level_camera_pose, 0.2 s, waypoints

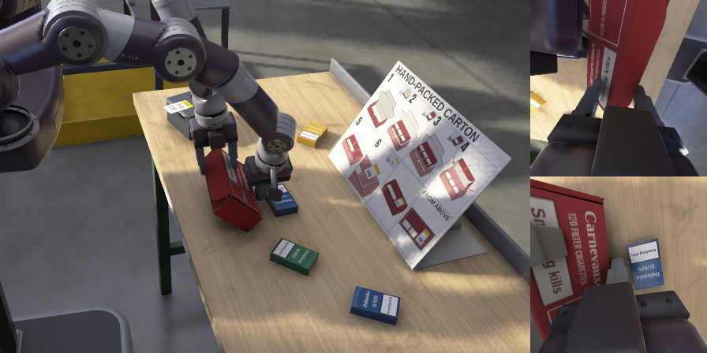R 47 822 1009, -11 95 30, 95 0 32, 0. L -53 765 1033, 11 99 6, -96 12 -25, 60. Base. Camera 858, 4 61 79, 100 -7 0
R512706502489595530595500532000 L487691508511599506404512475060 B500500500

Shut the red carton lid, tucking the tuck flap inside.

L486692508514599507404515475054
